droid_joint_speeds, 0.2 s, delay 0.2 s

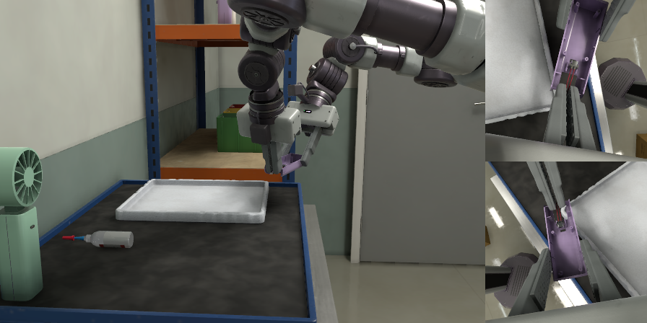R joints 88 1 -78 62 -68 21 -135, 538 183 101, -17 65 -74, 94 33 7, 40. L joints 122 56 -123 111 -55 16 -103, 513 257 91, 19 -33 -92, -94 -34 -7, 4. Torso joints 763. Camera -182 924 308, 75 -63 -20, -64 -76 0

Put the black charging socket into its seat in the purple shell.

[0.00, 0.00, 0.00, 0.00, 0.00, 0.00, 0.00, 0.99, -0.03, -0.05, 0.02, -0.01, 0.02, -0.01, 0.05, 1.00, 0.000]
